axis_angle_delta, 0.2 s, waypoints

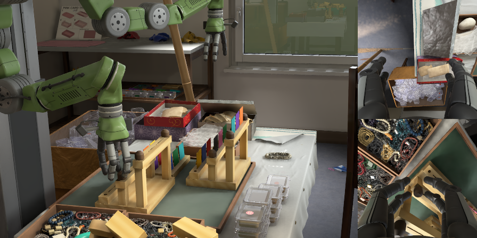R 371 -214 129, 0 0 -100, -73 69 0, 27, tips 18 -21 147, 18 21 147, -18 24 147, -18 -22 147. L 383 668 294, 0 0 -100, 0 -100 0, 126, tips 18 74 147, 18 -74 147, -18 -74 147, -18 74 147. Base. Camera 980 -1340 621, -34 90 -27, 94 35 -3

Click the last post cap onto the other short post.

right position: 0.0 0.0 0.1; rotation: 0.51 0.81 0.28 0.1; gripper: 2.7; thumb: 0.0 0.0 0.0; index: 0.0 0.0 0.0; middle: 0.0 -0.2 0.0; ring: 0.0 0.1 0.0
left position: 0.0 0.0 0.0; rotation: 0.60 -0.80 0.00 0.1
base: 0.0 0.0 0.0
